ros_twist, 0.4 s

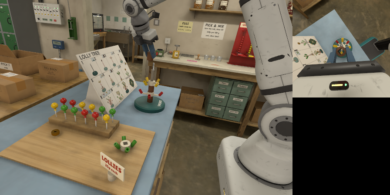R 521 -301 280, -24 -44 -87, -87 49 0, 29. Base. Camera 322 466 421, 23 -88 -42, -95 -29 8

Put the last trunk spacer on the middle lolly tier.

twist: {linear: {x: -0.017, y: -0.028, z: -0.007}, angular: {x: 0.00, y: 0.00, z: 0.00}}
gripper: {position: 0.001}
cmd_vel: {linear: {x: 0.000, y: 0.000}, angular: {z: 0.000}}
